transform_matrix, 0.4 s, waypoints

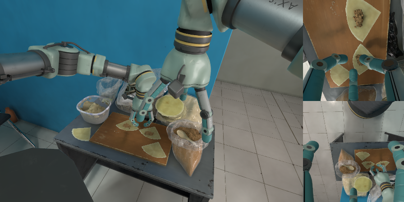R 449 52 383, 0 0 -100, 0 100 0, 142, tips 0 -82 147, 71 41 147, -71 41 147. L 561 319 93, -2 0 -100, 58 81 -1, 28, tips 0 22 147, 19 -11 147, -19 -11 147. Camera 212 -116 616, 55 60 -58, 77 -64 7
right matrix: -1.000 -0.001 -0.002 0.449 -0.001 1.000 -0.002 0.052 0.002 -0.002 -1.000 0.383; gripper: 0.142; thumb: 0.000 -0.082 0.147; index: 0.071 0.041 0.147; middle: -0.071 0.041 0.147
left matrix: -0.813 0.583 -0.015 0.561 0.583 0.813 0.002 0.319 0.014 -0.007 -1.000 0.093; gripper: 0.028; thumb: 0.000 0.022 0.147; index: 0.019 -0.011 0.147; middle: -0.019 -0.011 0.147

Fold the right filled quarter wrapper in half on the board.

right matrix: -1.000 -0.001 -0.002 0.449 -0.001 1.000 -0.001 0.052 0.002 -0.001 -1.000 0.382
left matrix: -0.830 0.555 -0.049 0.562 0.556 0.831 0.001 0.323 0.041 -0.027 -0.999 0.057; gripper: 0.029; middle: -0.020 -0.011 0.147
